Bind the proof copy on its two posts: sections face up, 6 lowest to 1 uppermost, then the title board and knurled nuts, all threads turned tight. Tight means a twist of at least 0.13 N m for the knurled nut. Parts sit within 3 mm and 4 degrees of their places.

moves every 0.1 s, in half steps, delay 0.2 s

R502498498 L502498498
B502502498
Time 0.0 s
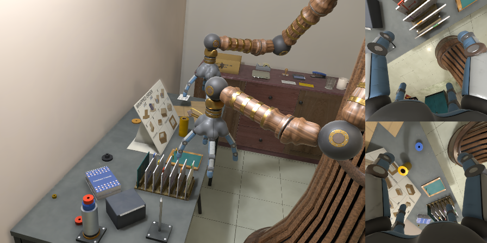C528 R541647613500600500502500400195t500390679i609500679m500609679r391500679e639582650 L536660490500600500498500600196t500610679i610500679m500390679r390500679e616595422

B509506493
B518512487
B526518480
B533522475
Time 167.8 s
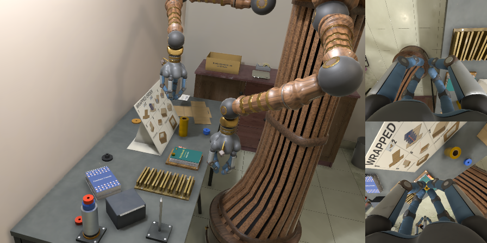C528 R499647595500600500598500482012t500486680i517500679m500518680r484501680e500529692 L554685506500600500413500450022t500521679i520500679m500480679r480501679e612556442

R537618438500474502500e499588412
R529618457498478502500e508586430
R518616473498484502500e512578447
R509612487498488502500
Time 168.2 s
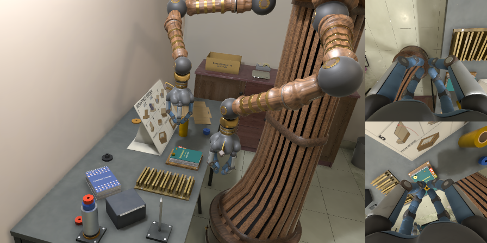C528 R508672578500600501600500502012t500486680i517500679m500518680r484501680e497547669 L554685506500600501413500450022t500521679i520500679m500480679r480501679e612556442

R505596497
R502576502
R499546504498500502500
R499522506
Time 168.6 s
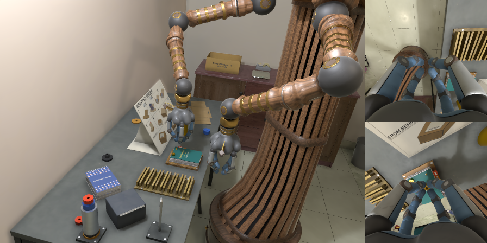C528 R510695574500600501600500509012t500486680i517500679m500518680r484501680e500564660 L554685506500600501413500450022t500521679i520500679m500480679r480501679e612556442

hold
hold
R502498502
hold
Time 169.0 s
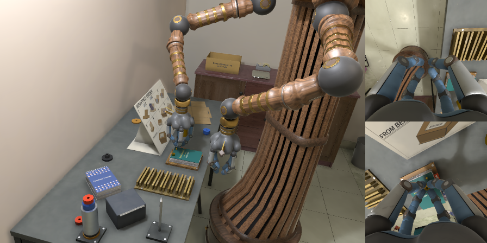C528 R510700575500600500600500509012t500486680i517500679m500518680r484501680e502568659 L555685506500600501413500450022t500521679i520500679m500480679r480501679e612556442

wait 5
R499500504
hold
hold
Ri496500498r506499497
hold
R501498504
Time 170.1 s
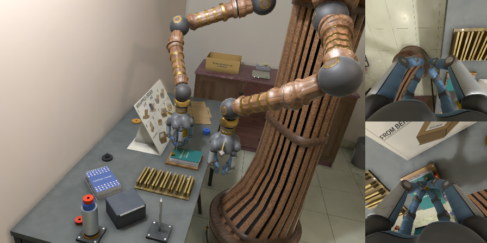C528 R509700575500600500600500509012t500486680i517500679m500518680r484501680e502568660 L554685506500600501413500450022t500521679i520500679m500480679r480501679e612556442

R498502508
R494506509
R492508511
R489510512
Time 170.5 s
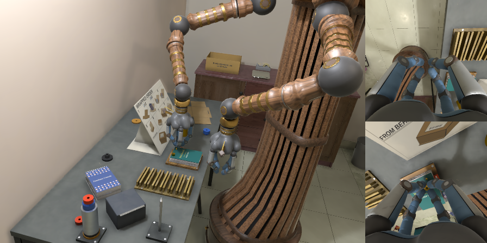C528 R509700575500600500600500509012t500486680i517500679m500518680r484500680e502568660 L554685506500600501413500450022t500521679i520500679m500480679r480501679e612556442

R492510511
R497510506e501502494
R500508502
R502506502
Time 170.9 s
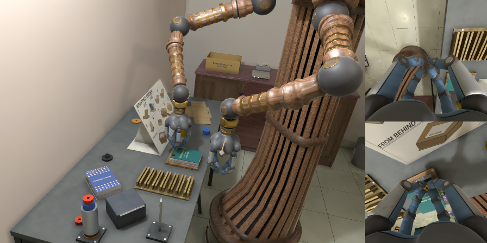C528 R507703577500600500600500509012t500486680i517500679m500518680r484500680e502570661 L554685506500600501413500450022t500521679i520500679m500480679r480501679e612556442

R502506502
R502506502 L502498502
R502504502
R501502504
